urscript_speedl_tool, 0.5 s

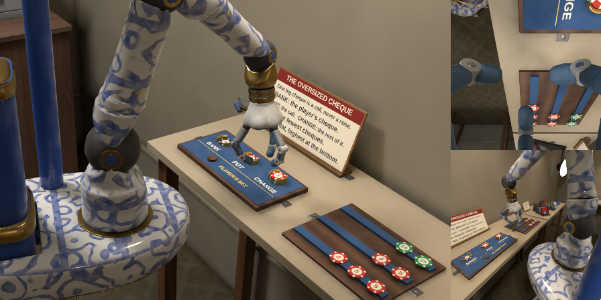R 135 778 1295, 12 98 -17, 99 -10 11, 53, tips 0 -35 135, 30 17 135, -30 17 135. Base. Camera 912, 3 50 86, 100 -5 0

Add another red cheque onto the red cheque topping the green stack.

halt
